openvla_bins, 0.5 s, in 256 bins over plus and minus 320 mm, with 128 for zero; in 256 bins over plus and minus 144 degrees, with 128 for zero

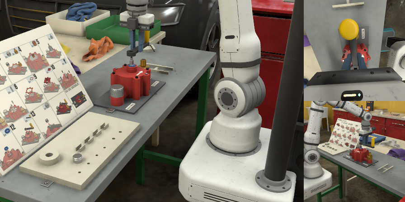R -53 -189 1332, -2 90 44, 92 19 -35, 19. Camera 558, 1 -90 -44

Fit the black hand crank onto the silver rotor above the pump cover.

128 132 130 128 128 128 0
